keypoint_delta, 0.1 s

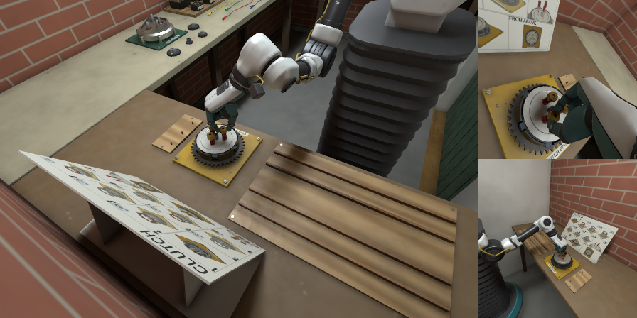R -72 468 513, 0 100 -1, -100 0 -7, 6, tips 15 32 124, 15 62 125, 7 45 63, -10 43 56, -22 42 51. Base. Camera 558, -4 76 65, 100 6 0

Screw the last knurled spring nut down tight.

R501500500504501499495501502t500497500i500502500m500500501r500500500l501500500 B500500500
